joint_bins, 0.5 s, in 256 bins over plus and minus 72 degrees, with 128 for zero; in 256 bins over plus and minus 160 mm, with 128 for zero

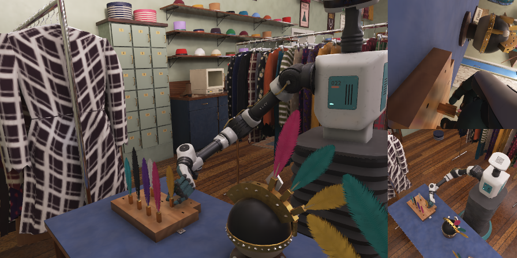R joints -8 49 72 -49 46 11, 467 -433 58, 86 -8 -50, 9 100 0, 14, tips 15 27 124, 15 67 125, 6 44 74, -10 40 66, -21 39 59. Torso joints 332. Base. Camera 1055 232 506, -72 -67 -21, -67 74 -5

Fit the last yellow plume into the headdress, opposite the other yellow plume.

128 128 128 128 128 128 19 128 132 128 128 125 128 128 128 128 128 128 128 128 128 128 128 128 128 128
